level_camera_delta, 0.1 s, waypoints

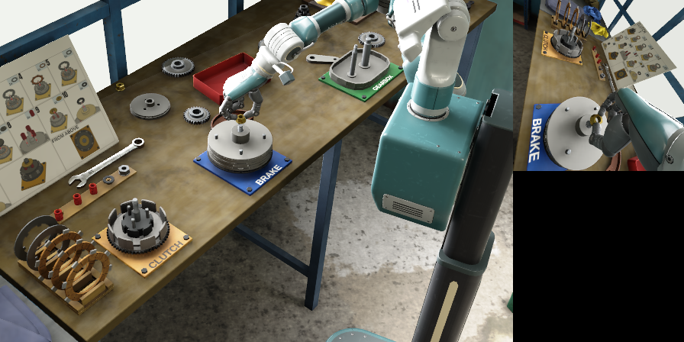R -4 1060 1371, 0 100 0, -97 1 -24, 6, tips 18 32 106, 18 61 108, 6 44 63, -10 42 56, -22 41 51. Base. Camera 2044, 2 67 74, 100 -3 0

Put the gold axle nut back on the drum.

R501509500500500500494t500511495i502489493m500500500r500500500l500500500 B500500500
